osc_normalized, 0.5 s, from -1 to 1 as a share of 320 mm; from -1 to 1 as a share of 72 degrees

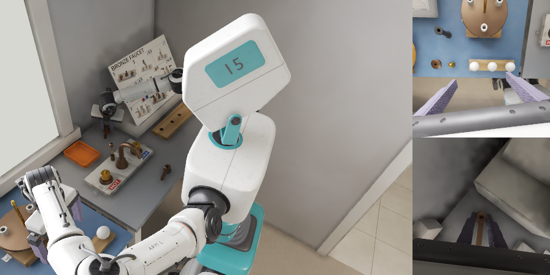R 659 -271 45, 28 -29 -91, -91 -37 -16, 28. L 405 338 231, 0 0 -100, 0 -100 0, 128. Base. Camera -3 649 1087, 14 -71 -69, -94 -32 14

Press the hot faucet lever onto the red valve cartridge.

[-0.086, 0.146, 0.255, -0.008, 0.019, -0.081, 1.00, 0.000, 0.000, 0.000, 0.000, 0.000, 0.000, -1.00, 0.000, 0.000, 0.000]
